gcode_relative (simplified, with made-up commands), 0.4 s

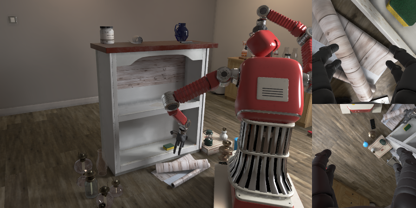R 470 28 917, 0 0 -100, 0 100 0, 126, tips 18 -74 147, 18 74 147, -18 74 147, -18 -74 147. L 342 518 146, 7 16 -99, 99 -10 6, 101, tips 18 58 147, 18 -59 147, -18 -59 146, -18 58 147. Camera -1359 294 1082, 92 22 -32, 24 -97 1

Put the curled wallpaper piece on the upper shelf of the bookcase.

T2 G91 G1 X-45.1 Y-30.7 Z-12.0 A-6.1 B2.3 C14.5 S100.8
